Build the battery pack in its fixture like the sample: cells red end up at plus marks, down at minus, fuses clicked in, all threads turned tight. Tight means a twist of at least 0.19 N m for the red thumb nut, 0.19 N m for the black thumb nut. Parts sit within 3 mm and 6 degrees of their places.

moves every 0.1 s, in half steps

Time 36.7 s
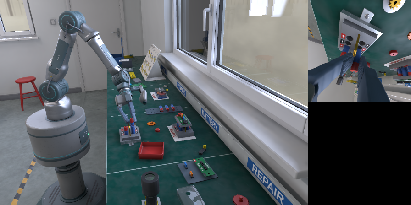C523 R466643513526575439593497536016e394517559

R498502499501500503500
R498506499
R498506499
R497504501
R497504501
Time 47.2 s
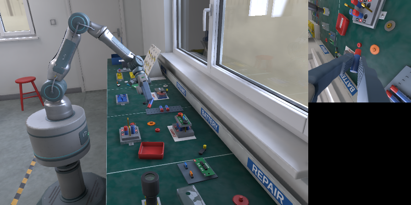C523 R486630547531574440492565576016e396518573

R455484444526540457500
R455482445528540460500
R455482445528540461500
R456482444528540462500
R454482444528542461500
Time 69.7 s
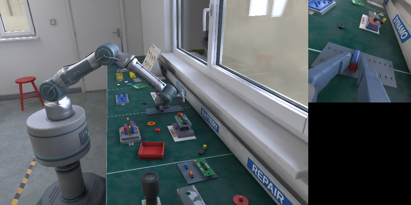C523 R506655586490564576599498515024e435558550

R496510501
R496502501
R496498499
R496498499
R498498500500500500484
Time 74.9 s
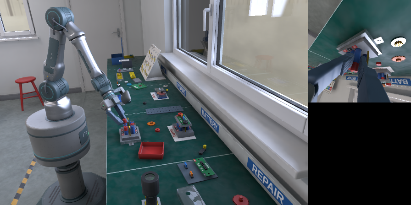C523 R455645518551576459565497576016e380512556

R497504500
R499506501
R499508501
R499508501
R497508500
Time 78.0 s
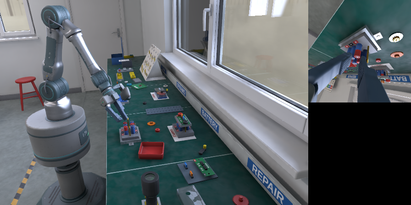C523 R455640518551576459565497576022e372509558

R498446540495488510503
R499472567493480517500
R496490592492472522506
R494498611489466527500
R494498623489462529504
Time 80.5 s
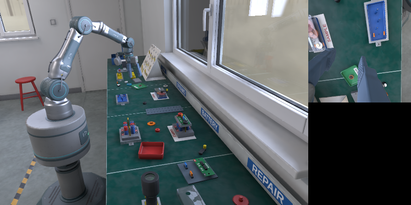C523 R449628675502600498403502523061e389526610

R495496627511452512500
R496498628512450510503
R495498626515450511500
R497500622516454511500
R497520600513462506500
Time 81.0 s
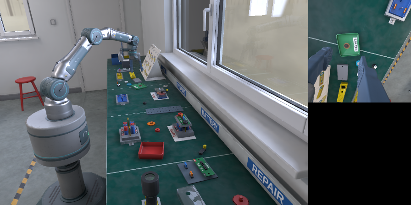C523 R447628709489599507403491478068e397546629

R497542573509472504500
R500550537506484502500
R503542511
R501522498
R500508496
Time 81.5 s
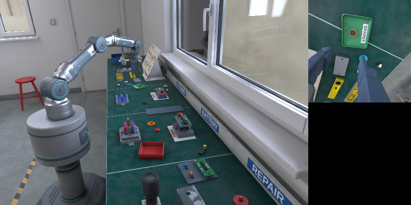C523 R447638719486599509407491464068e401558636

hold
hold
hold
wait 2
R498496495
hold
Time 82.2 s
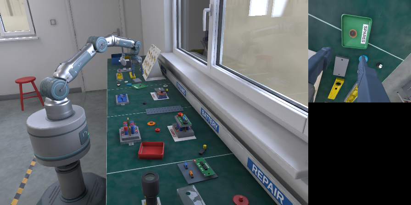C523 R447638719487599510407491465068e401557636

hold
hold
B500501500
B498509500
B494524500
R497500503500500500500 B491536500
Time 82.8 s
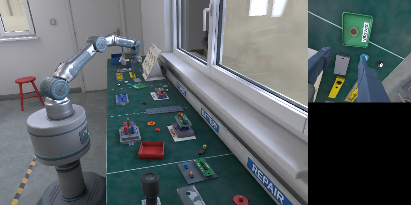C523 R447638722486599510407491465068e400557641

B490540500
B492532500
B496517500
hold
hold
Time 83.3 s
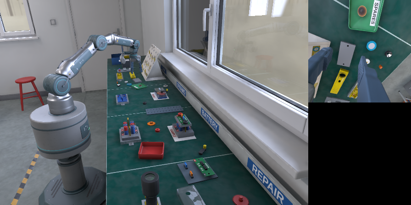C523 R444638736486599510407491465068e397557653

hold
hold
hold
hold
R495508515508500503500
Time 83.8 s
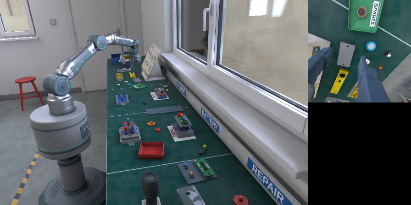C523 R444638736486599510407491465068e397557653

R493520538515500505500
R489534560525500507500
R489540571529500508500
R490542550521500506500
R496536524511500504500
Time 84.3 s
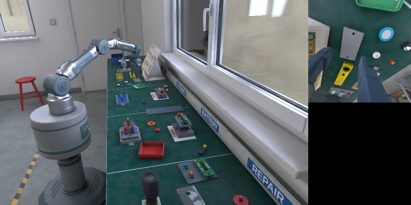C523 R442648749481594527408491463068e400565657

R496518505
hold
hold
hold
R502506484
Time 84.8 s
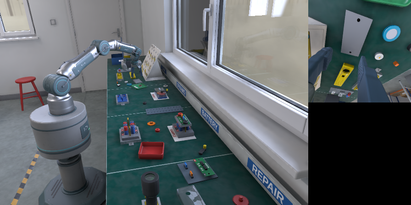C523 R442651750480594529408491463068e400566657

R505514468
R506520460
R507524464
R504530478
R501528492
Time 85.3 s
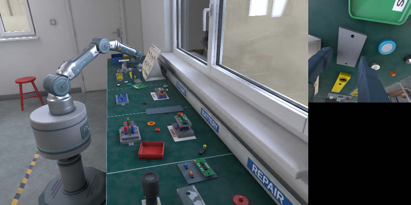C523 R443657743480594529408491463068e401562654

R501516498
R503504499
R503496499
R500496500
hold
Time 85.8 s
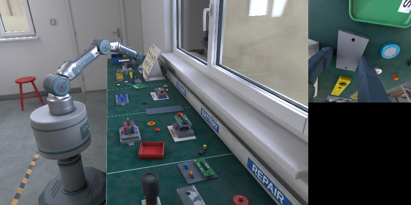C523 R444660743480594529408491463068e402564654

R498496499500500500478
hold
hold
hold
hold
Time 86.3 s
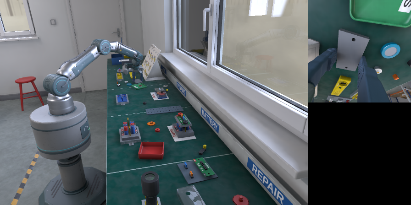C523 R444660743480594528408491463057e402565654

hold
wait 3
R499476497
R497452497
R497424497
R497416497
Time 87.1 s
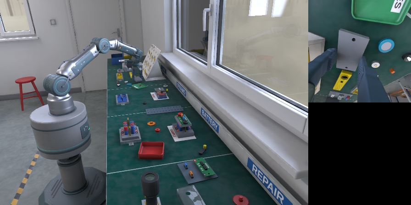C523 R444651743480594529408491463057e401561653

R499432497
R499462497
R498486499
R498494499
hold
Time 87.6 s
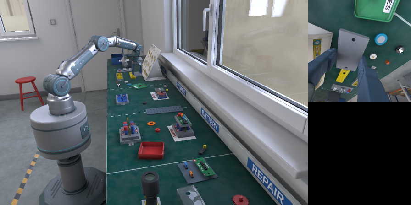C523 R444642743479594528408491463057e400558652

hold
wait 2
B501497500
B503489500
B506477500
B509465500
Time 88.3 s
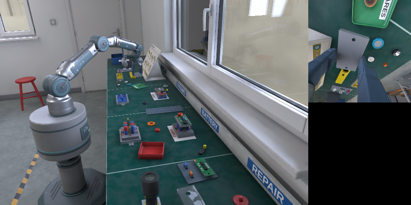C523 R445642739480594528408491463057e401558647

B512455499
B514447499
B515441499
B516437499
R496496499501500498500 B517435499
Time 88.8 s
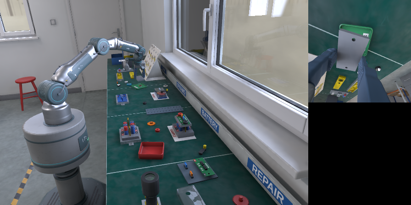C523 R453642706480594529407491463057e408558618

B517437499
B515441500
B514448500
B512456499
B509466499
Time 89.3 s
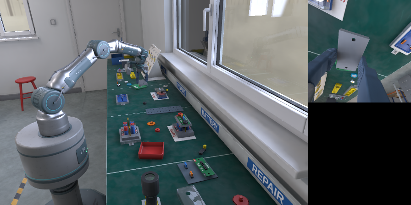C523 R459642678480594529407492463057e414558589

B505478500
B502490500
hold
hold
hold
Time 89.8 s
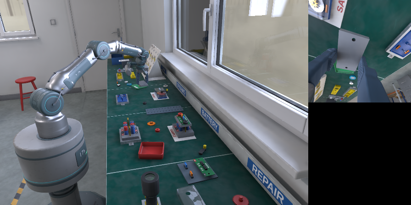C523 R460642674480594528407492463057e415558583

hold
R496494475
R494492451
R495486420500502500500
R495484396500504500500
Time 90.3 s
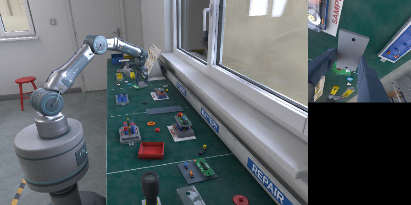C523 R459641665480594529407492464057e414549577

R492482378
R491480368498502499500
R491482366498504499500
R492482367
R493482367497502501500
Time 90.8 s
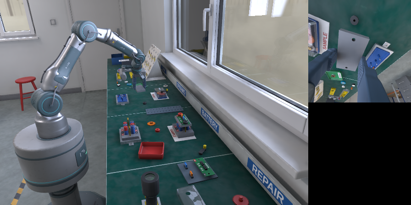C523 R458637628482593531406493467057e408529556

R492482365497502501500
R492482365497504501500
R493482366
R493482367498502499500
R493484367498504499500
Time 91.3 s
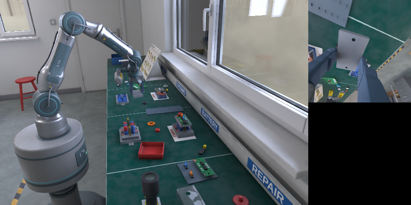C523 R456633593483593532405492470057e400518537

R492482367
R491482367498502501500
R493482365498502501500
R494482366498504499500
R493482366
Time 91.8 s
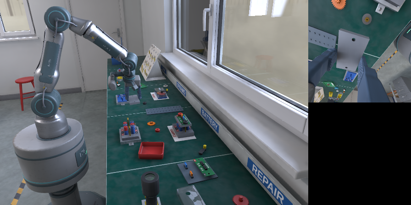C523 R454629559484593533404493474057e391511522

R492482364496502501500
R494482365496504501500
R493484365
R493484365498502500500
R494488370498502502500
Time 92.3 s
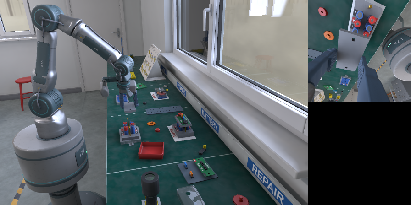C523 R452625524485593533403493476057e385509512

R497512393
R498540422498502502500
R498552459
R501544484
R500524498
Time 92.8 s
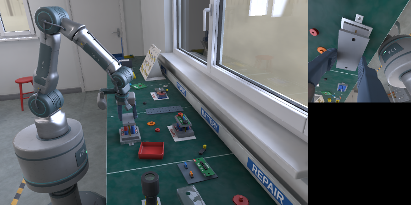C523 R452635510484593533403491478057e392512506

hold
R500498500498500498500
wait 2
R498498502
hold
R497498504
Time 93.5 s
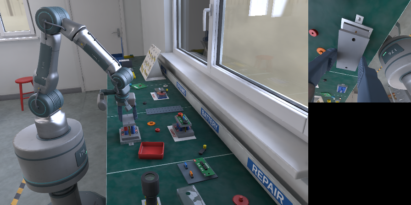C523 R452635510485593532403492478057e392512506

R498498508500502502500
R498498512
R498500510
R497502504
R498504500
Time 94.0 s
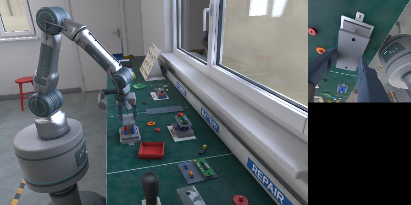C523 R452636512484593532403491478057e393512506

R498504500
R498504500
R498504500
R498506500
R500508500
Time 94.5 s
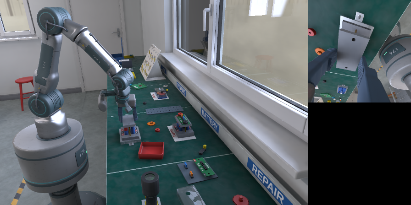C523 R452638512484593532403491478057e394512506

R500510502
R498510502
R498510502
R498510500
R498508500
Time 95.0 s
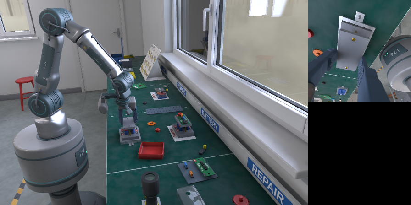C523 R452641512484593532403491478057e396513505

R498508500
R498506500
R498504502
hold
hold
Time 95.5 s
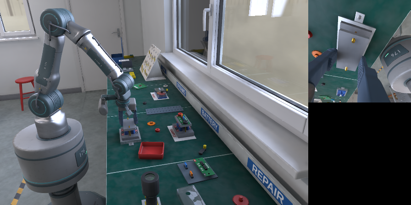C523 R452643512484593532403491479057e397514505

hold
R498502500500500500510
R498502500500500500507
hold
R498498502
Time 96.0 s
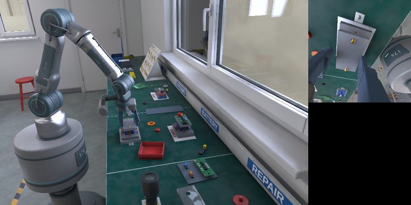C523 R452643512484593532403491479064e398514505

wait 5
R498498502
hold
hold
R498480502
R496456499
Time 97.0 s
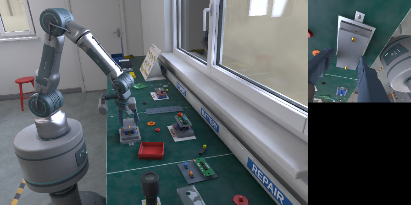C523 R452641512484593532403491478064e396513505

R501428496498506502500
R512418488495514503500
R537444474491532507500
R556482459485548510500
R567504452483558511500
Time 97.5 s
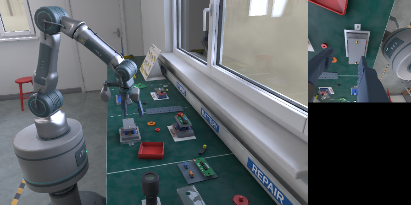C523 R461628506487595528401485506064e392512506

R568504453482560509497
R565502451483560507500
R564504453483558505500
R565504452484560504500
R566504453486560503500
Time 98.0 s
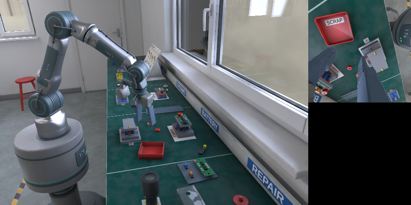C523 R478630493493598518421484559061e403516502

R565504450487560502500
R566504451487560500500
R566502452487560499500
R565502453488562499500
R565504452489562498500
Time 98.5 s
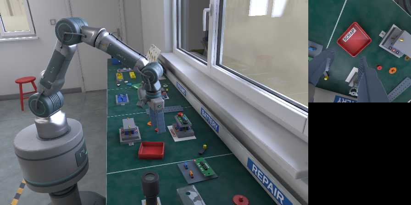C523 R495631481499599510459490591061e413523498

R565504452489562495497
R565502453489560495500
R564500453491560492500
R566502453493562491500
R565504452494562490500
